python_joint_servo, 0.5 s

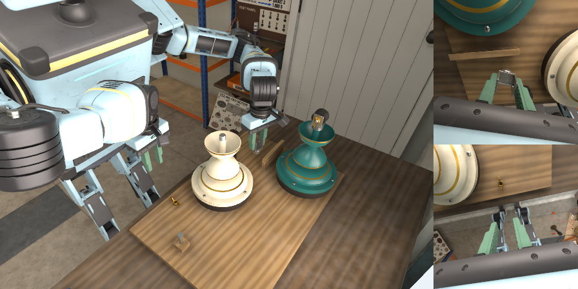R joints 120 10 -105 128 -89 73 -64, 266 -4 968, 0 0 -100, 1 -100 0, 29. L joints 73 61 -64 116 73 -92 33, 416 310 908, 0 0 -100, -31 -95 0, 33. Torso joints 468. Base. Camera 773 -351 1529, -48 60 -65, 78 62 -1
right.servo_j([2.094, 0.178, -1.830, 2.234, -1.551, 1.270, -1.125])
right.gripper.move(0.029)
left.servo_j([1.282, 1.066, -1.113, 2.026, 1.279, -1.610, 0.575])
left.gripper.move(0.033)
torso.move(0.468)
base.move(0.000, 0.000, 0.000)

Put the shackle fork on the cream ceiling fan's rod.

right.servo_j([2.092, 0.178, -1.832, 2.234, -1.553, 1.269, -1.126])
left.servo_j([1.524, 0.997, -1.059, 2.082, 1.497, -1.835, 0.876])
left.gripper.move(0.000)
